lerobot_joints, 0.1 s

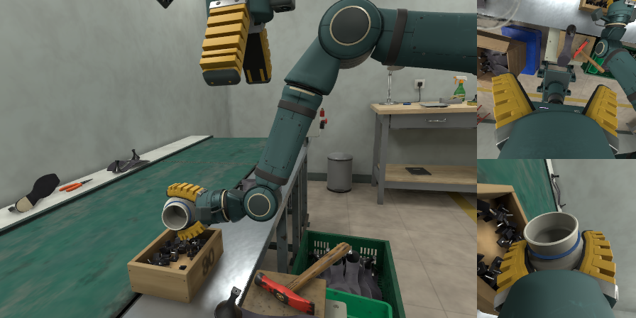R joints -5 72 -10 88 -1 -59 85, 759 -108 141, 98 7 -18, 18 -9 98, 67. L joints -21 27 -1 96 -20 65 30, 532 70 403, 0 0 -100, 0 -100 0, 87. Torso joints 119. Camera 434 378 400, 33 -91 -25, -95 -32 -6
{"right_j1.pos": -4.7, "right_j2.pos": 72.4, "right_j3.pos": -9.8, "right_j4.pos": 88.2, "right_j5.pos": -0.5, "right_j6.pos": -59.2, "right_j7.pos": 85.4, "right_grip.pos": 77, "left_j1.pos": -21.2, "left_j2.pos": 27.4, "left_j3.pos": -1.4, "left_j4.pos": 95.8, "left_j5.pos": -20.1, "left_j6.pos": 65.3, "left_j7.pos": 29.7, "left_grip.pos": 100, "t1.pos": 118.9}

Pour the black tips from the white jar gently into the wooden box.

{"right_j1.pos": -5.1, "right_j2.pos": 72.5, "right_j3.pos": -10.0, "right_j4.pos": 88.2, "right_j5.pos": -0.5, "right_j6.pos": -59.3, "right_j7.pos": 84.8, "right_grip.pos": 62, "left_j1.pos": -21.2, "left_j2.pos": 27.4, "left_j3.pos": -1.4, "left_j4.pos": 95.8, "left_j5.pos": -20.1, "left_j6.pos": 65.3, "left_j7.pos": 29.7, "left_grip.pos": 100, "t1.pos": 119.0}
